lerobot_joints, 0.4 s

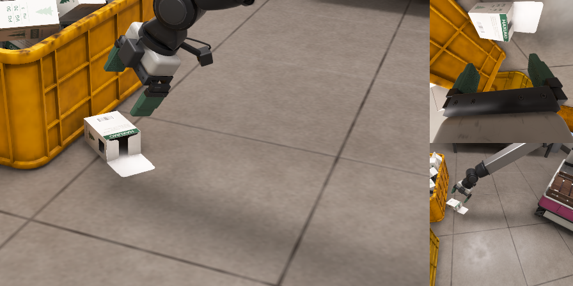R joints 44 59 310 326 -1 -29 124, 732 -759 151, 36 -35 -87, -14 89 -42, 94. Camera 1073 291 644, -38 -79 -48, -91 41 4
{"j1.pos": 43.6, "j2.pos": 58.8, "j3.pos": 310.0, "j4.pos": 325.6, "j5.pos": -1.4, "j6.pos": -28.7, "j7.pos": 124.4, "grip.pos": 100}

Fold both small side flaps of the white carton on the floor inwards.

{"done": true}
